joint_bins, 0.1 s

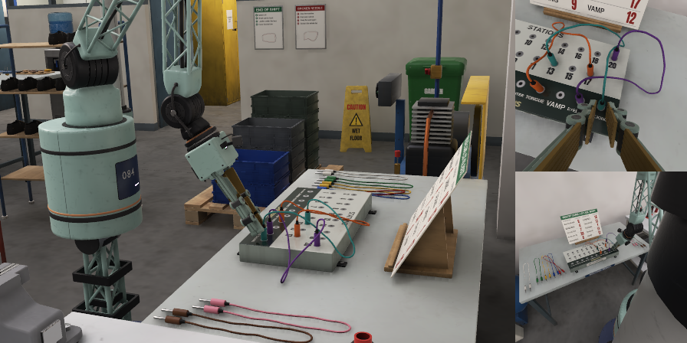R joints 30 49 137 -32 -35 -7, 647 -240 92, 50 6 -86, 14 -99 1, 21. Torso joints 235. Base. Camera 1190 -1620 633, -35 90 -26, 94 35 -4

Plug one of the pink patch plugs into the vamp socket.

124 119 128 133 143 125 30 128 128 128 128
